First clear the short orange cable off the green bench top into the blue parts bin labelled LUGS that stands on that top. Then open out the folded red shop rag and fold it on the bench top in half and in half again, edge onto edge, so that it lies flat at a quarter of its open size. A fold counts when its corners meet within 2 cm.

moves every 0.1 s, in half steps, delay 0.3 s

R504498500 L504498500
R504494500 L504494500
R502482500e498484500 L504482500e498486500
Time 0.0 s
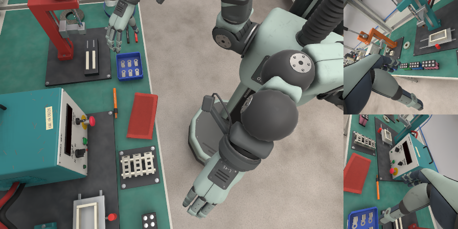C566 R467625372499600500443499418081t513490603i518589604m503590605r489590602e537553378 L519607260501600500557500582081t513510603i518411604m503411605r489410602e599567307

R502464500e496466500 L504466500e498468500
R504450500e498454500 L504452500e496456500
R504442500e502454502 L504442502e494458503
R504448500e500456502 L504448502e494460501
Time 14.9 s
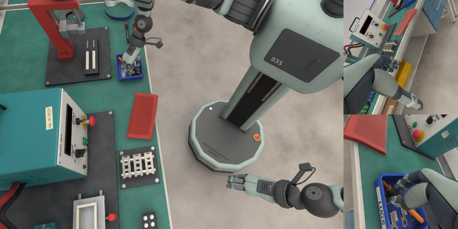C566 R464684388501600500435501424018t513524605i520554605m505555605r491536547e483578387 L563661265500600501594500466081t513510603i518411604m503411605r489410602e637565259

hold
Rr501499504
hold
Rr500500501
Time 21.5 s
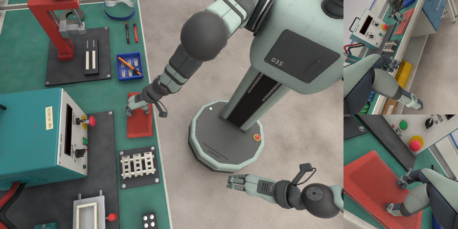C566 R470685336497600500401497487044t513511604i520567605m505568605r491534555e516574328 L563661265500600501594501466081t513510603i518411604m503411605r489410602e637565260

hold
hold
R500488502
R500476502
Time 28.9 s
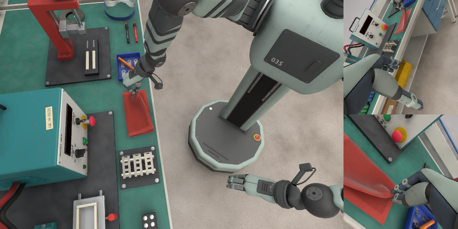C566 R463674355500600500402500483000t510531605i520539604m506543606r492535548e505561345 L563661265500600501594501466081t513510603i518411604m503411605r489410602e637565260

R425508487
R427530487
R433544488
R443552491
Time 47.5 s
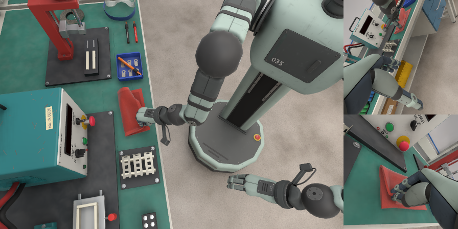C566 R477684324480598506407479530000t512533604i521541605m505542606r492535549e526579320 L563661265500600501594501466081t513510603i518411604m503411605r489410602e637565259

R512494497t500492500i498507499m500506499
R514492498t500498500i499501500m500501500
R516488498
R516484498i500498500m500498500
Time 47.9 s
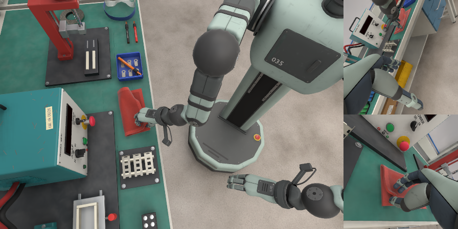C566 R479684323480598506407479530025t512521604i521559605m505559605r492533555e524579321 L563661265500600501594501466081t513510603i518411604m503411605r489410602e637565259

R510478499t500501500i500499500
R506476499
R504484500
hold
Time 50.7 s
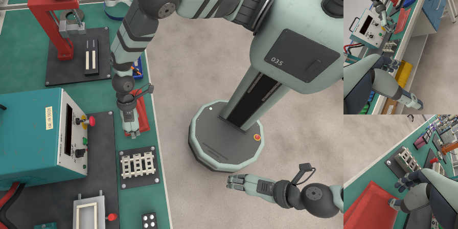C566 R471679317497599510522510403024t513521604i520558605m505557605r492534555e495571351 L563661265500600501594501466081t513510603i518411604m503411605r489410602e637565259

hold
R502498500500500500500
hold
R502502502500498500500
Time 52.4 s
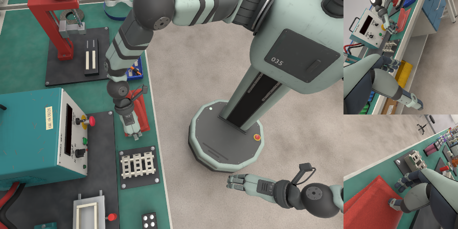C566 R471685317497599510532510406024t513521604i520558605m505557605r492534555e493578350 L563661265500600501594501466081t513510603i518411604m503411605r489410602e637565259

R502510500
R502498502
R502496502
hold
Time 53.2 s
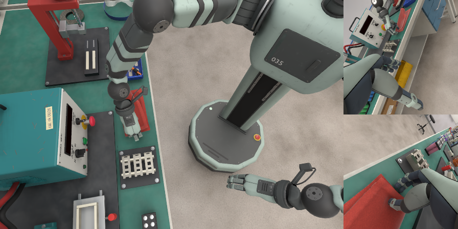C566 R471687317497599510532510406024t513521604i520558605m505557605r492534555e492579350 L563661265500600501594501466081t513510603i518411604m503411605r489410602e637565259

R502504504t500504500i500495500m500496500
hold
R502502504t500504500i500494500m500496500
R500502504t500504500i500494500m500496500
R500502504t500504500i500494500m500496500
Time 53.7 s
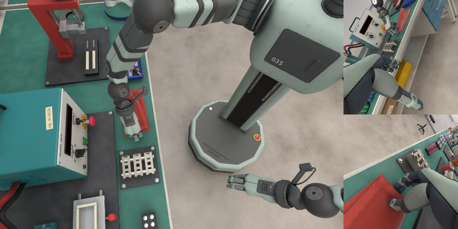C566 R471687318497599510532510406021t512522604i520555606m505556605r492534555e492579350 L563661265500600501594501466081t513510603i518411604m503411605r489410602e637564259

R502502504t500505500i500494500m500496500
R502502504t500505500i500494500m500495500
R500502504t500506500i500494499m500495500
R499502506t500506500i500493499m500495500
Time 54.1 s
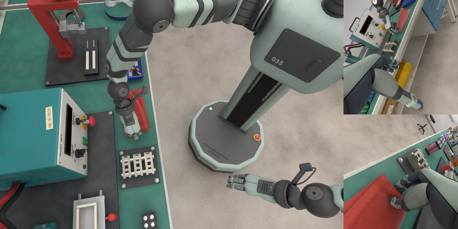C566 R471687318497599510532511406013t512525605i520549606m505551605r492534555e492579350 L563661265500600501594501466081t513510603i518411604m503411605r489410602e637565259

R499498506i500494498m500495500
R501492506t500501499i499494498m500495500
R499480508m500494499
R499468510m500493499
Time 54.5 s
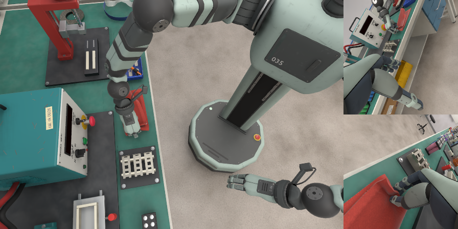C566 R471687319497599510532511406005t512528605i521544606m505546605r492534555e492579350 L563661265500600501594501466081t513510603i518411604m503411605r489410602e637565259

R499462512t501512497i498498499m499496498
R501466510t503527490i496491496m498491494r500500498
R501478506t506539480i494485492m498485489
Rt507540476i494482490m499482487r500500497
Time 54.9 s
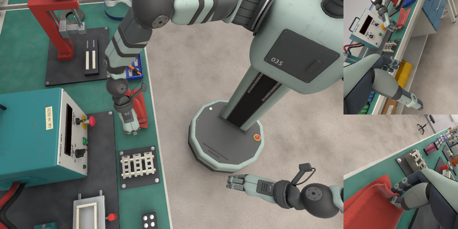C566 R470682320497599510532510406003t512525605i521541605m506541606r492534555e493575352 L563661265500600501594500466081t513510603i518411604m503411605r489410602e637564259

Rt507538477m501483488
Ri494482490r500500498
Rt506538477i494481490m498482487r500500498
Rr500500498
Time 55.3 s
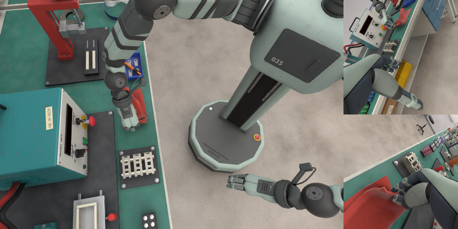C566 R470679321497599510532510406000t512531604i520541605m504542605r492534553e493572353 L563661265500600501594501466081t513510603i518411604m503411605r489410602e637565259

Rr500500498
R504498500t506538477i493480489m498481487r500500498
Rr500501498
Rr500501498
hold
Rr500501499
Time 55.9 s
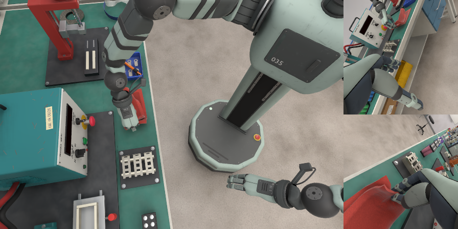C566 R470679321497599510532510406000t512531604i521541605m505542605r492534549e493572352 L563661265500600501594501466081t513510603i518411604m503411605r489410602e637565259

R501492508498502500500t506539477r500501499
R499478522496504500500
R495460544496508500500r500501499
R492442564494512499500
R491430575492512497500
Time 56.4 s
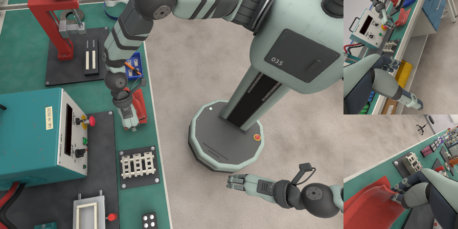C566 R470678322497600509532510406000t512531604i521541605m505542606r492535547e493571354 L563661265500600501594501466081t513510603i518411604m503411605r489410602e637565259

R490424583490514497500t506539476
R490424583492512497500m498480486
R490422579494510497500
R489420575496506500500
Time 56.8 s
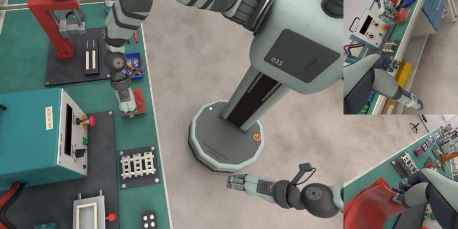C566 R468666335499600504524504403000t512531604i521542605m505542606r492536547e494560366 L563661265500600501594501466081t513510603i518411604m503411605r489410602e637565259

R489420573
R492424568
R491432559
R492448547
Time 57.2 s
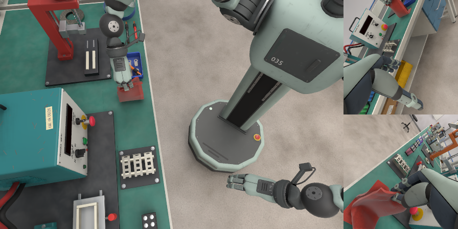C566 R466648353500600500517500402000t512532604i521542605m505543606r492536547e499550378 L563661265500600501594501466081t513510603i518411604m503411605r489410602e637565259

R496464534
R500478518
R501488506
hold
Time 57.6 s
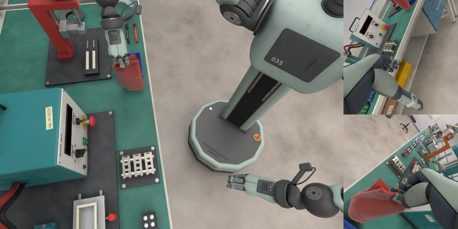C566 R464637362500600500517500402000t512532604i521542605m505542606r492536547e503545385 L563661265500600501594501466081t513510603i518411604m503411605r489410602e637565259

hold
R504508497
R505526491
R507544473
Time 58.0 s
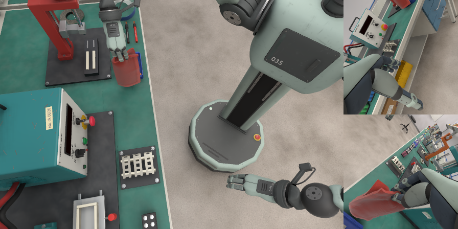C566 R464635364500600500518500402000t512532604i521542605m505543606r492536547e504545386 L563661265500600501594500466081t513510603i518411604m503411605r489410602e637565259

R512552451
R514550435
R517542424
R520538420
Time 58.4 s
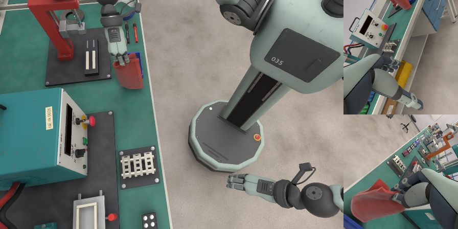C566 R465643358500600500518500402000t512532604i521542605m505542606r492536547e501548382 L563661265500600500594500466081t513510603i518411604m503411605r489410602e637565259

R520542422
R517548426
R515552429
R514554431
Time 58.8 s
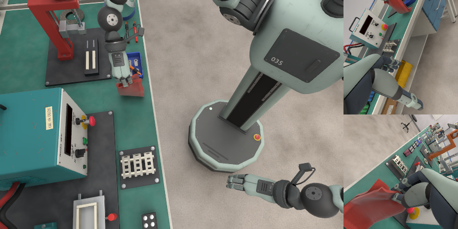C566 R467651344500600500518500402000t512532604i521542605m505542606r492536547e498552372 L563661265500600501594500466081t513510603i518411604m503411605r489410602e637565259

R516556431
R516558433498502500500
R516560433
R513558439
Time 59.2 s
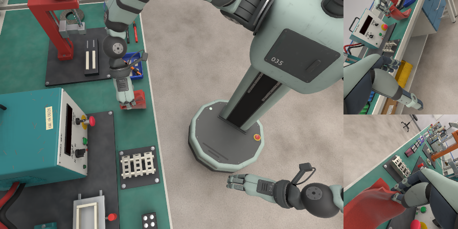C566 R470663329500600500518500402000t512532604i521542605m505542606r492536547e495560362 L563661265500600501594500466081t513510603i518411604m503411605r489410602e637565259

R513554445
R512546455
R508532469
R506516483
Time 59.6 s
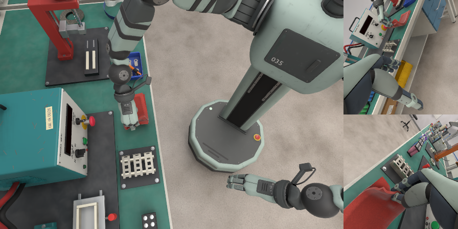C566 R473677314500600500517500402000t512532604i521542605m505543606r492536547e493571354 L563661265500600501594501466081t513510603i518411604m503411605r489410602e637565259

R505506493
hold
hold
hold
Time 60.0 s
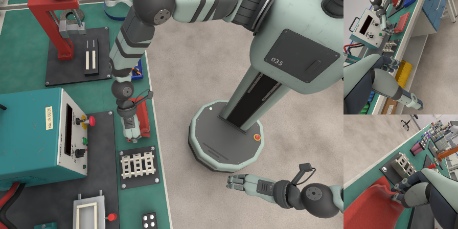C566 R474682310500600500517500402000t512532604i521542605m505543606r492536547e493575351 L563661265500600501594501466081t513510603i518411604m503411605r489410602e637564259

R499482512498500500500
R497468526494500499500
R495456544488500499500
R491452557482500498500
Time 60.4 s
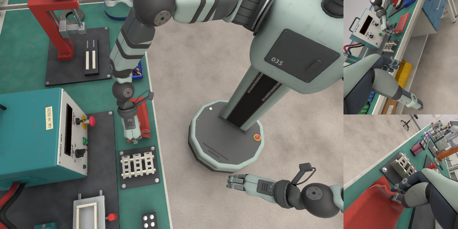C566 R473681310500600499517499402000t512532604i521542605m505543606r492536547e493575352 L563661265500600501594501466081t513510603i518411604m503411605r489410602e637565259

R488456569478500497500
R487466575478500495500
R487482577476500495500
R488496579476500495500
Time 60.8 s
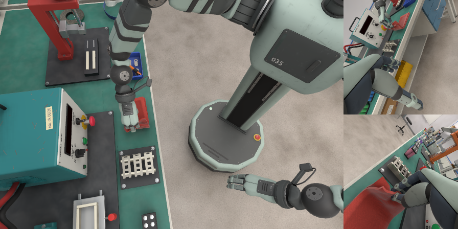C566 R472672321502599488517488402000t512532604i521542605m505543606r492536547e490569363 L563661265500600501594501466081t513510603i518411604m503411605r489410602e637564259

R488514579478502495500
R489526575480502498500
R490536567484500498500
R491538557488500499500
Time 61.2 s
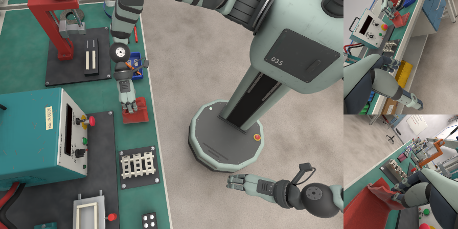C566 R469670336505596472516471406000t512532604i521542605m505543606r492536547e484575380 L563661265500600501594501466081t513510603i518411604m503411605r489410602e637565259

R495530540
R499522526
R501510512
hold
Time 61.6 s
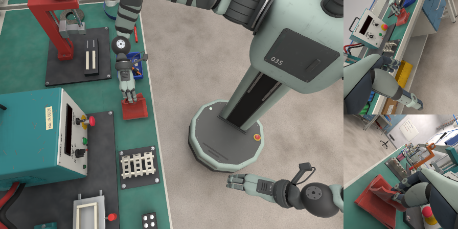C566 R467678347506593463515463408000t512532604i521542605m505543606r492536547e481586392 L563661265500600501594500466081t513510603i518411604m503411605r489410602e637565259

hold
hold
R502498504
R501498506
hold
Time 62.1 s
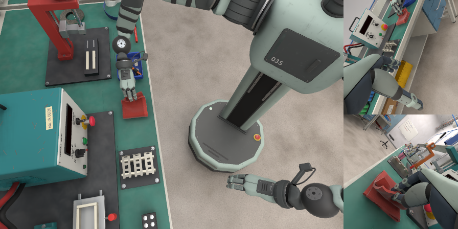C566 R467679349506593463515463408000t512532604i521542605m505543606r492536547e481588393 L563661265500600501594501466081t513510603i518411604m503411605r489410602e637565259

hold
hold
hold
R504500502t506537477m498480486
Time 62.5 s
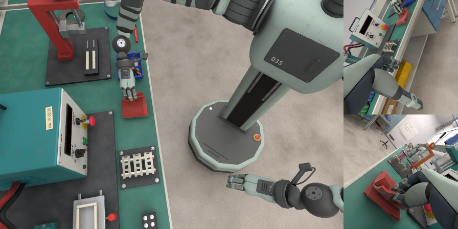C566 R466679350506593463515463408000t512532604i521542605m505543606r492536547e481588394 L563661265500600501594500466081t513510603i518411604m503411605r489410602e637565259

R503504504t504528486i495487494m499487491r500499502
R501504506t502508496i498502499m500501497r500498505
R501502506t501493500i500510500m500511499r500499506
R501502508t501490500i500511499m501513499r500500506
R501502512t500487501i499512499m500511500r500499505e502504518
R500500516t500493501i499508500m500505500e503502525
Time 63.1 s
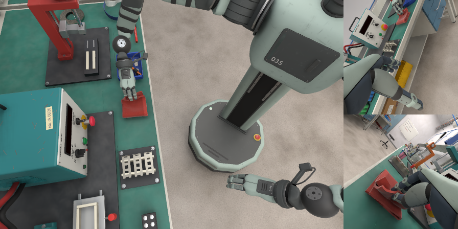C566 R466680350506593463515463408001t513533603i520546606m505547605r492535551e481589394 L563661265500600501594500466081t513510603i518411604m503411605r489410602e637565259

R500496518t500498500i499503500m500501500e503500523
R499498522t500501500m500499500
R499498524
R499498526t500505500
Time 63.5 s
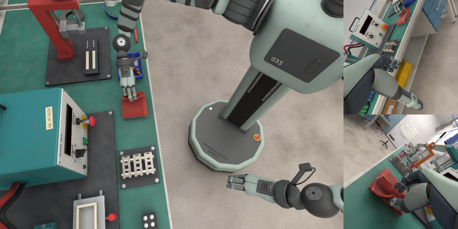C566 R466681353506593463515463408023t513522604i520557605m505557605r492534556e482589398 L563661265500600501594500466081t513510603i518411604m503411605r489410602e637565259

R499494526t501509498i500497499m500497499r500500498
R499492524t501514496i500495499m500495498
R499486522t500497501i500500501m500500501r500501500e504496519
R498480518m500502501r500500501e506488519
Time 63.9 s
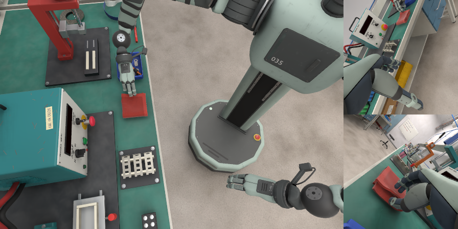C566 R465681358506593463515463408017t513526604i519556605m505556605r492534555e482590401 L563661265500600501594500466081t513510603i518411604m503411605r489410602e637565259

R501476512e505484511
R501482506
Rt500498500
hold
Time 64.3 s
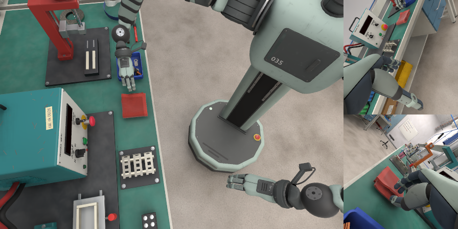C566 R464677362506593463515463408019t513524605i519556606m505555605r492534555e483588404 L563661265500600501594500466081t513510603i518411604m503411605r489410602e637565259

hold
R505498493508500501500t500499500m500501500
R506498483518500502500t500496500i500503500m500504500
R506496470526500505500
R506496468528500505500
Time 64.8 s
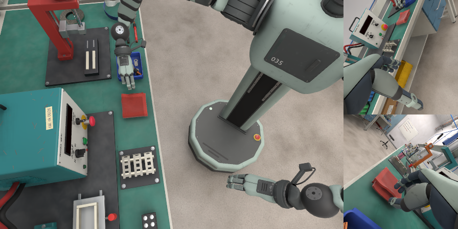C566 R464677362506594465515465408020t513523605i519556606m505556605r492534555e483586403 L563661265500600500594500466081t513510603i518411604m503411605r489410602e637565259

R505498474524500505500t500499500
R504498484516502502500
R505498495508502501500
hold
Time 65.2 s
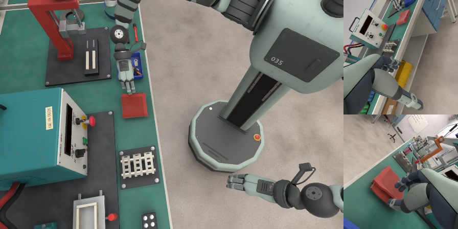C566 R465677357503598482516482403027t513519605i519558606m505560605r492534555e483577389 L563661265500600501594501466081t513510603i518411604m503411605r489410602e637565259

hold
R502498500
hold
hold
